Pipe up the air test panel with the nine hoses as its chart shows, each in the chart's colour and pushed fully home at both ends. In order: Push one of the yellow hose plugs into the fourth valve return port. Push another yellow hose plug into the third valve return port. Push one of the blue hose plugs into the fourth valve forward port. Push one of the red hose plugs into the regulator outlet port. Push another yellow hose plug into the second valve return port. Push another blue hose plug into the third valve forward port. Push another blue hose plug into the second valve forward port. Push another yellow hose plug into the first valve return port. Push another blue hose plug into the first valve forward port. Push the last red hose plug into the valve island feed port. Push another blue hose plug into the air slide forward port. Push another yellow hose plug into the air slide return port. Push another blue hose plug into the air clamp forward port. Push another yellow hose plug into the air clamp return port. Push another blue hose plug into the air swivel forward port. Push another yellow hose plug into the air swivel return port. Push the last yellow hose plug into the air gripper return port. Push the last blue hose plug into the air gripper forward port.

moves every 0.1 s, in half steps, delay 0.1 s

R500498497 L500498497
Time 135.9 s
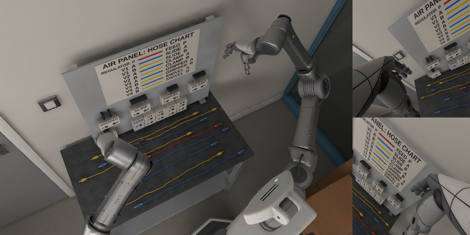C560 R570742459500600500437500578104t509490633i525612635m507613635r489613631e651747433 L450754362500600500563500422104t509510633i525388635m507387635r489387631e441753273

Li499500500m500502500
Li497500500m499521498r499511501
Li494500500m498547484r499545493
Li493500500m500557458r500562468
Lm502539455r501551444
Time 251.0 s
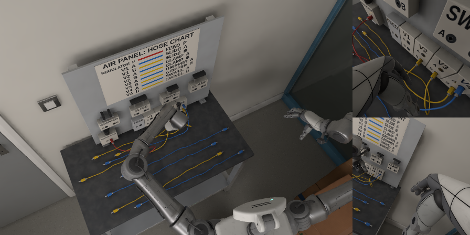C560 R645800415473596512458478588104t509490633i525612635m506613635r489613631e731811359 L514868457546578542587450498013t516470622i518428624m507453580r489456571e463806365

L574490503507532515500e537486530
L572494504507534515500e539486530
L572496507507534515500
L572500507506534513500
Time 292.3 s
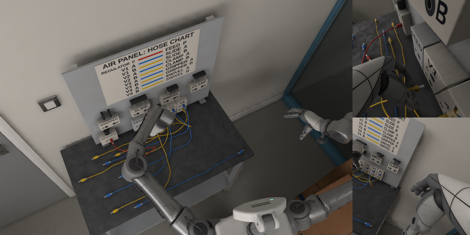C560 R645800415473596512458477588104t509490633i525612635m506613635r489613631e731811359 L480884456514589544582465546000t518460622i522438622m507451568r489454560e462816368

hold
Li501506498
hold
hold
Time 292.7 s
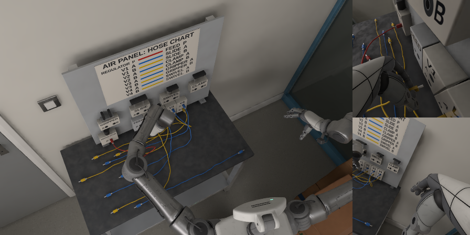C560 R645800415473596512458478588104t509490633i525612635m506613635r489613631e731811359 L480884456514589544582465546000t518460622i519438623m507451568r489454560e462816368

hold
hold
hold
hold
L496498501502502499500
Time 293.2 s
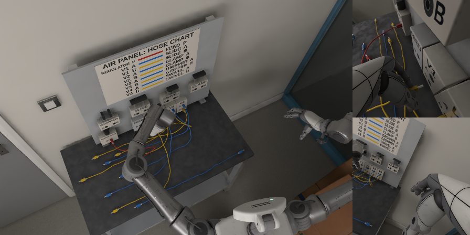C560 R645800415473596512458477588104t509490633i525612635m506613635r489613631e731811359 L480884456514589544582465546000t518460622i519438623m507451568r489454560e462816368

L494498505500504497500
L492498509
L492498512500502500500
L493500511500502500500
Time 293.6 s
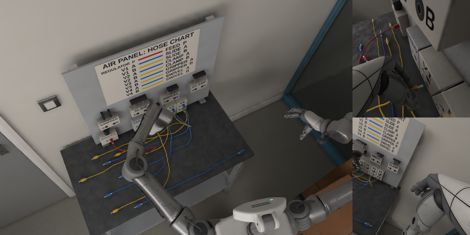C560 R645800415473596512458477588104t509490633i525612635m506613635r489613631e731811359 L478884458516589544582464544000t518460622i519438623m507451568r489454560e462816368

L493500511
L493498508
L497498505
L497498502
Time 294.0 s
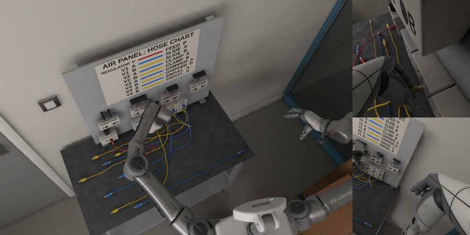C560 R645800415473596512458477588104t509490633i525612635m506613635r489613631e731811359 L477884460516589543582464543000t518460622i519438623m507451568r489454560e463817369

Li501508496
Lt501491496i502509495
Lt501489496i502511494
Lt502484494i503515492r500500501
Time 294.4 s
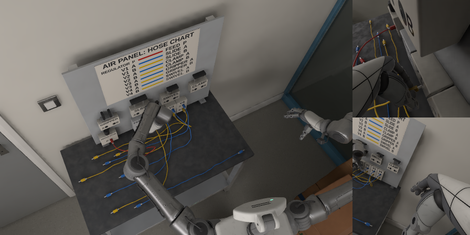C560 R645800415473596512458477588104t509490633i525612635m506613635r489613631e731811359 L477884460516589543582464543000t518460622i519438623m507451568r489454560e463817370

Lt503475488i505523485m500500501
L498500501t504469483i507528480
L497500502t504469483
L498500504t504469482i507529479
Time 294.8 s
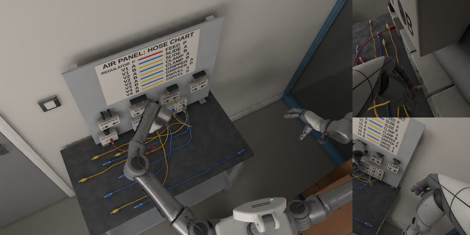C560 R645800415473596512458477588104t509490633i525612635m506613635r489613631e731811359 L477884461516589544582464543000t518460622i519438623m507451568r489454561e463817370

L497500505t504469482m500500499
L493500508t504469482
L493500511t504469482
L493498513t504469482
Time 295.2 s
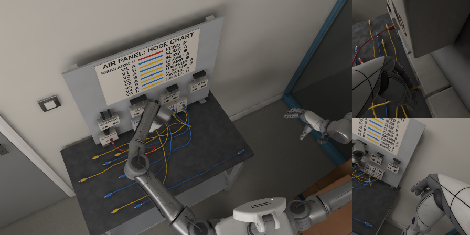C560 R645800415473596512458477588104t509490633i525612635m506613635r489613631e731811359 L477885462516589543582464544000t518459622i519438623m507451568r489454561e464817370

L491498515t504469482
L490500516t504469482i507529480
Lt504469482
Lt504469482
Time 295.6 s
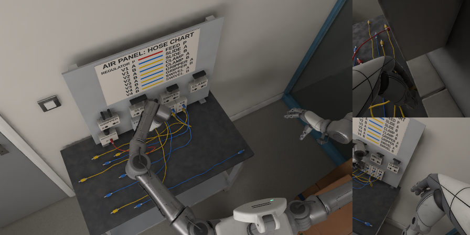C560 R645800415473596512458477588104t509490633i525612635m506613635r489613631e731811359 L476885463516589543582464544000t518459622i519438623m507451568r489454561e465818372

L497498502t504469482
L499498498t504469482
Lt504469482
L499498498t504469482
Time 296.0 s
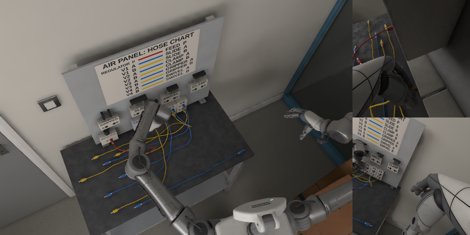C560 R645800416473596512458478588104t509490633i525612635m506613635r489613631e731811359 L476885463516589544582464544000t518459622i519438623m507451568r489454561e465818371

Lt504469482
Lt504469482
L499498498t504469482
Lt504469482
Lt504469482
Lt504469482
Lt504469482
Lt504469482
Lt504469482
Lt504469482
Lt504470483i506528481
Lt502485494i503515493
Lt500501500i500501500
Li500499500
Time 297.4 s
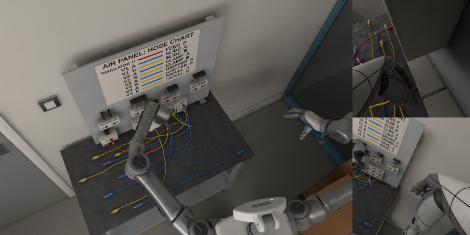C560 R645800415473596512458477588104t509490633i525612635m506613635r489613631e731811359 L476885463516589544582464544000t518459622i519438623m507451568r489454561e464818371

Li499499500
Lt500501500i500499500
Li500498500
L500500497t499506500i499494500m500500501r500501501
Lt498510500i498490500m500501506r500502505
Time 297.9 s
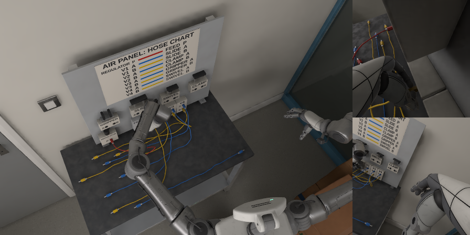C560 R645800415473596512458477588104t509490633i525612635m506613635r489613631e731811359 L476884463516589544582464543002t518461622i519436623m507451568r489454561e464818371

Lt499507500i499493500m500502508r500503507
Li500499500m500502508r500502507
Lm499500506r500501505
Lr500500503
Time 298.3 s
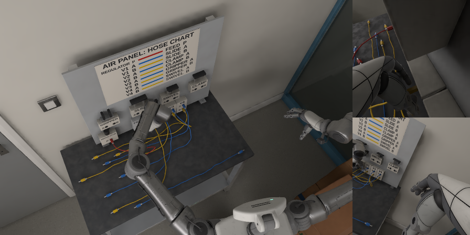C560 R645800415473596512458477588104t509490633i525612635m506613635r489613631e731811359 L476885463516589544582464543013t516470622i518428623m507453576r489457568e464818371

Lm500499502
Lr500500501
L500496497m500500501
L501492494
L501486489
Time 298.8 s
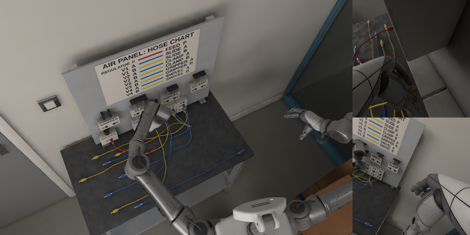C560 R645800415473596512458477588104t509490633i525612635m506613635r489613631e731811359 L476884463516589544582464543013t516470622i518429623m507453579r489457571e464818371

L502480480500502500500
L510472471501506502500
L521464463501510502500
L540460458501516504500
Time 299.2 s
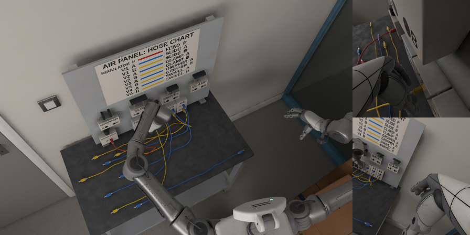C560 R645800415473596512458478588104t509490633i525612635m506613635r489613631e731811359 L477881459516588544584464542013t516470622i518429623m507453580r489457571e462815368

L558460454501522504500
L573462454502528506500
L584466458501532507500
L592472465501534507500
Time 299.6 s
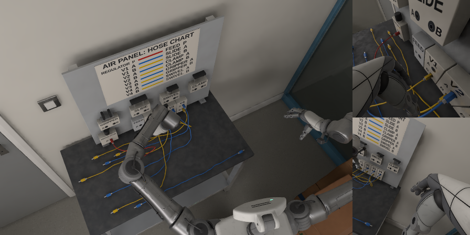C560 R645800415473596512458478588104t509490633i525612635m506613635r489613631e731811359 L489872450520588543590467527013t516470622i518429623m507453580r489457571e459809363

L597478471502536509500
L599484477502536509500
L601488479501536507500
L601490479502536506500e535484528
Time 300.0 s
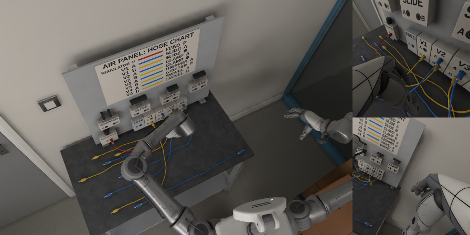C560 R645800415473596512458478588104t509490633i525612635m506613635r489613631e731811359 L510868443524589538596473502013t516470622i518429623m507453580r489457571e463804365

L601494479503534508500
L600496481503534508500
L600500481503534508500
L599502480503536508500
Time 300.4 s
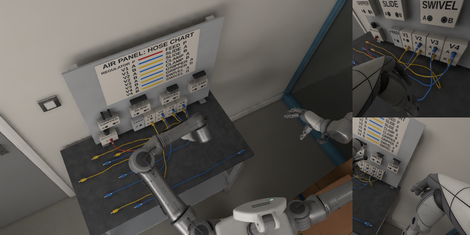C560 R645800415473596512458478588104t509490633i525612635m506613635r489613631e731811359 L533866439528590533595480476013t516470622i518429623m507453580r489457571e472801372

L599506477502536509500
L599510477502534509500
L598512475503534508500
L597516474502536506500e562498533
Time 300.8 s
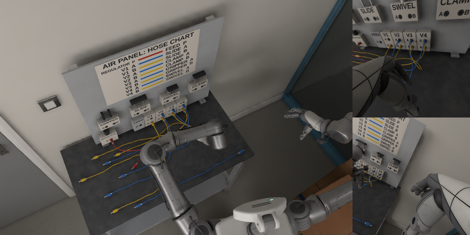C560 R645800415473596512458478588104t509490633i525612635m506613635r489613631e731811359 L555868435530592527586487451013t516470622i518429623m507453580r489457571e484800380

L596522472502536506500
L594528471503536508500
L590532472503534508500
L585542475503532508500
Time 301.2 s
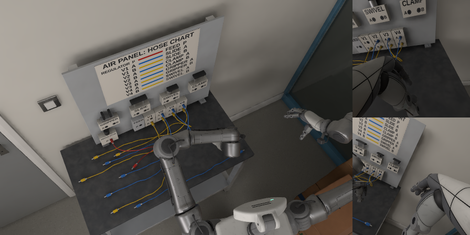C560 R645800415473596512458478588104t509490633i525612635m506613635r489613631e731811359 L577873429530593521571493430013t516470622i518429623m507453580r489457571e499800387

L579552478504532505500
L567554482502526503500
L554552488502520503500
L538542493501512502500
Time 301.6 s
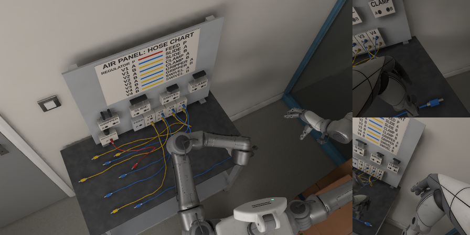C560 R645800415473596512458478588104t509490633i525612635m506613635r489613631e731811359 L594884424530594516553497415013t516470622i518429623m507453580r489457571e513805393

L522530495500506500500
L510516497
hold
L499500498
